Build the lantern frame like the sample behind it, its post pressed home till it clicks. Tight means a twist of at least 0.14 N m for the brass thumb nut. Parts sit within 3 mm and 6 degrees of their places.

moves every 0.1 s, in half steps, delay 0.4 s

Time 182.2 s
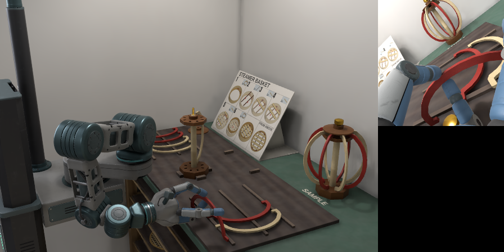C520 R511667545589501546504599490009t500488657i609500649m500516657r391500649e434607515

Rt500499500m500501500
Rt500497500m500503500
Rt500495499m500505499
Rt500483499i507500495m500515499r493500495
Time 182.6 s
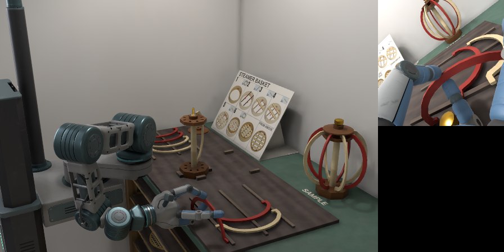C520 R511669545589501545504599489010t500487658i609500649m500516657r391500649e433609514

Rt500486500i509500494m500511500r490500493
Ri509500494r490500493
Ri507500495r492500494
Ri507500495r494500495
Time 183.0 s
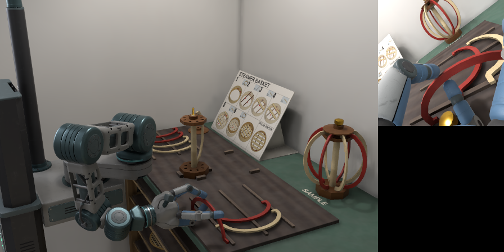C520 R511669545589501545504599489018t500483657i609500649m500520657r391500649e433609514

R500500500498500501500m500503501
R498498500496500509500
R498494500491500521500i501500499
R496490499485500538500i501500499m500501500r499500499e538392564
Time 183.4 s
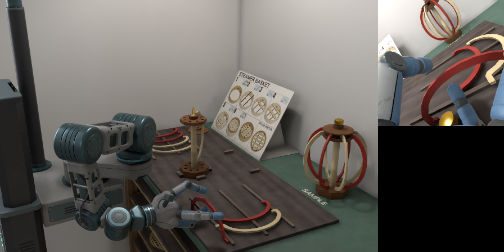C520 R511669545589501545504599489038t500471658i621500641m500528657r379500640e433609514

R496488499479502553500m500499500e558360604
R497486503474504560500e573358644
R498486508469506561500e578374668
R501486513468506556500e568400674
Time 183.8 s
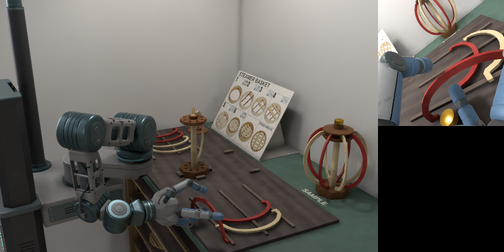C520 R510669545588518545489598483041t500471658i624500638m500530658r376500638e438595521

R501488515470508550500e552428664
R501492513477506536500
R502496509484504523500
R502498509482504525500
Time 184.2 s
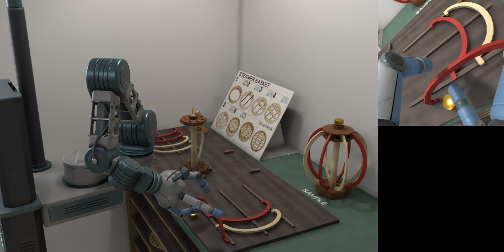C520 R509667546574557536452582468040t500471658i624500638m500529658r376500638e450574545

R500498518474506533500
R499500533465508543500e486486638
R494504542458510550500
R488506551454510547500
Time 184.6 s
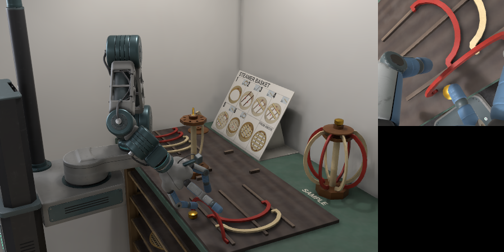C520 R509667548556580520430559459039t500471658i624500638m500529658r376500638e458562576

R484512552456508539500
R487518538467506527500
R491524521479502518500
R499528504490500508500
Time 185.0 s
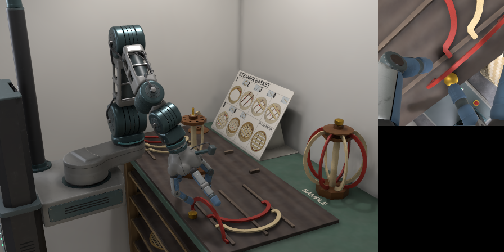C520 R507668556527596493414520453039t500471658i624500638m500529658r376500638e455559602

R500526498497500503500
R500516500
hold
hold
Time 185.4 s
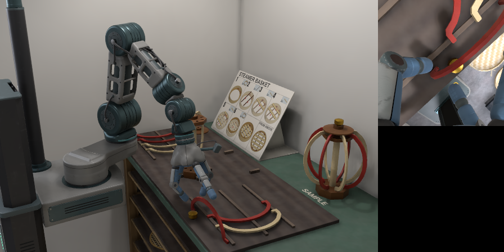C520 R505672560513596476412500453039t500470658i624500638m500529658r376500638e455560607

hold
R499502498
R497502495t500505500m500494500
hold
Rt500505500m500494500
Rt500505500m500494500
